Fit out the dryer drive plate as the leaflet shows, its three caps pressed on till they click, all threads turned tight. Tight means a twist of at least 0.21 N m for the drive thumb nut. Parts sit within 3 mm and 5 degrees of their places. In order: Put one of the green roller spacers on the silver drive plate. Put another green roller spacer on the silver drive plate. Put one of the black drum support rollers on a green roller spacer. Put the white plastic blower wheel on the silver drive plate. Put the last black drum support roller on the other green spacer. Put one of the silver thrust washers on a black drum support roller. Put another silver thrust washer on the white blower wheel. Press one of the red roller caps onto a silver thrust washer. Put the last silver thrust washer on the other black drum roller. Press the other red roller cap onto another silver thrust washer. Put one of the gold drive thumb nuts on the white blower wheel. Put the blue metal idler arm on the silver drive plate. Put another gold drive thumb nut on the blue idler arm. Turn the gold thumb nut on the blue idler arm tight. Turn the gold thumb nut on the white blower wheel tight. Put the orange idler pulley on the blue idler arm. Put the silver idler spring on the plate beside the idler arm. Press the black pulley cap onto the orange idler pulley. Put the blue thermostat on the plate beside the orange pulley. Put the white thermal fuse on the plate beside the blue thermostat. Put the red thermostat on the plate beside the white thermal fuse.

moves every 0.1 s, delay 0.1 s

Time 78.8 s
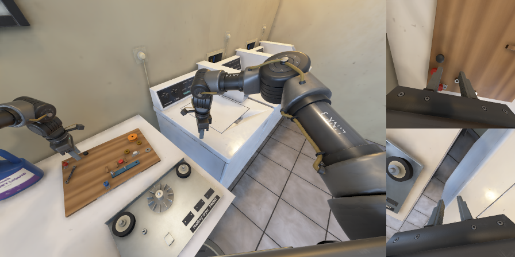C543 R508624369500600500489500599031e556534336 L348641348500600499565499424039e362548292

L476506514500495501500
L490503509501498501500
L498501504
hold
hold
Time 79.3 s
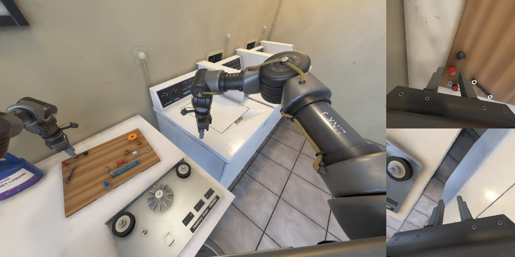C543 R508624369500600500489500599031e556534336 L339643352500600500569500428039e371555301

hold
hold
hold
L501499501
hold
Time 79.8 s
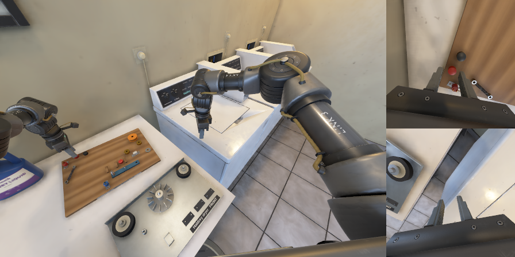C543 R508624369500600500489500599031e556534336 L339644352500600500569500428039e371555301

hold
L501500500
hold
hold
L500505497500499500500
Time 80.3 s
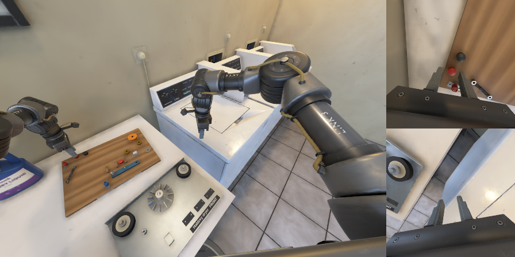C543 R508624369500600500489500599031e556534336 L339643353500600500569500428039e371555301

L500510495
L500514495500499499500
L500512497
L500508499
hold
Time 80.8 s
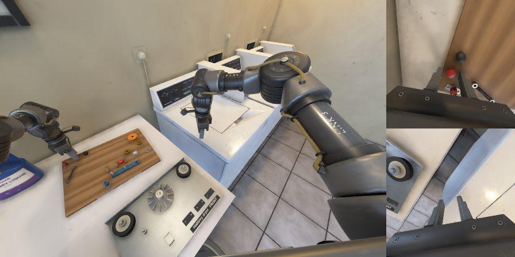C543 R509624369500600500489500599031e556534336 L339649351501600500570499429039e370558300

L501500500
L500500500500500501472
L500500500
L500500500500500500500
hold
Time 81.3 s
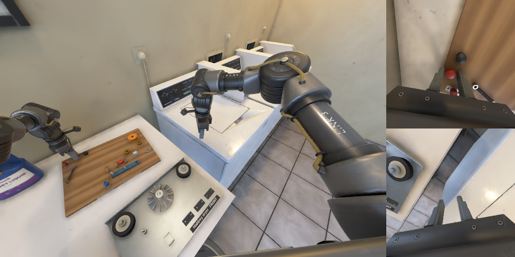C543 R508624369500600500489500599031e556534336 L339649351500600500570500429025e370558300

hold
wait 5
L500499499
L499499499
hold
hold
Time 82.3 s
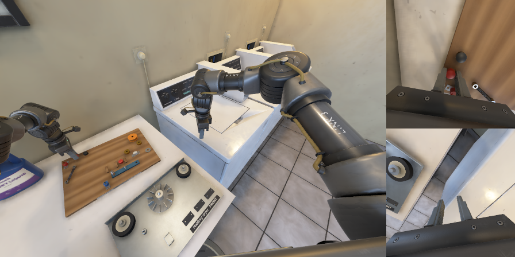C543 R508624369500600500489500599031e556534336 L339649351500600500570500429021e370558300

hold
L501494499
L505488498
L520481495
L538477492
L554476489
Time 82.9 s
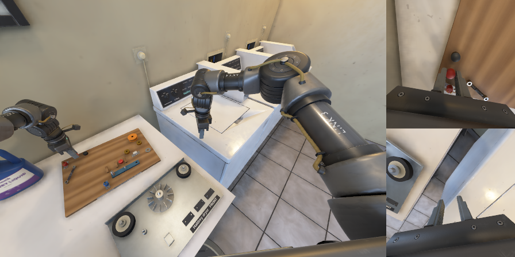C543 R509624369500600500489500599031e556534335 L344644350500600500570500429021e367554297

L563479487
L567484486
L568487486
L568489486e505487504
L568489486e512482511
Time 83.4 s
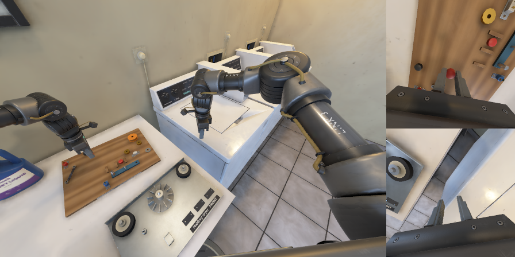C543 R508624369500600500489500599031e556534336 L371636345499600500570501429021e359546289

L569490485e515485515
L570490485e517491518
L569492486e523487522
L568493486e532484527
L568493485
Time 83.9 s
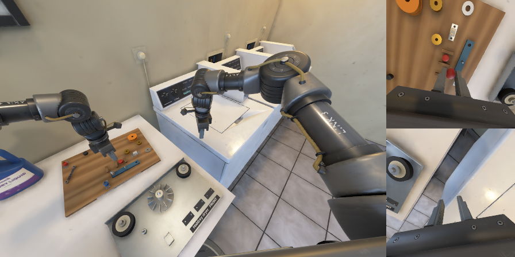C543 R508623369500600500489500599031e556534336 L405630338500600501570501429021e367539296

L568492485
L568493486
L568493486
L568494486e551492527
L569494486e558485524
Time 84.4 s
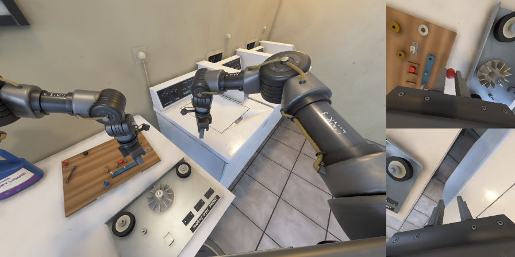C543 R508623369500600500489500599031e556534336 L442626331500600500570500429021e386534310

L568494486e562482520
L568494485e564488517
L568495486e563495514
L567496486e564499510
L567496486
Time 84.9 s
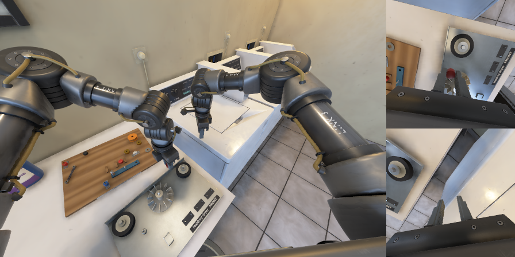C543 R508623369500600500489500599031e556534336 L475624324500600500570500429021e417529321

L568496486
L566498486
L563499487
L550500489
L535501492
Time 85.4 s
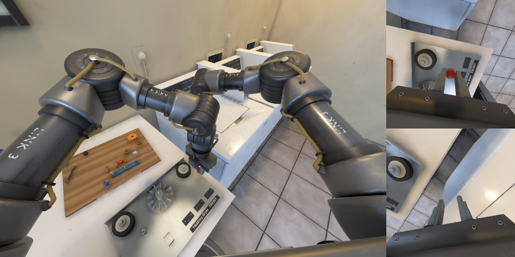C543 R508623369500600500489500599031e556534336 L505623318500600500570500429021e449530321

L517501497
L506500499
hold
hold
hold
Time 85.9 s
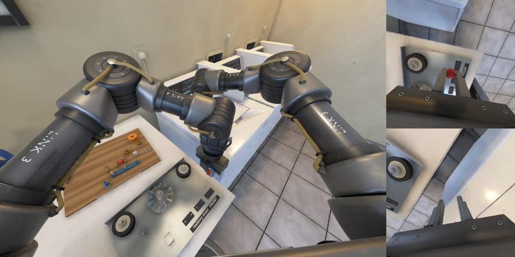C543 R508623369500600500489500599031e556534336 L515623316500600500570500429021e458531319

B498500501
B490500505
B478500511
B466499520
B455499527
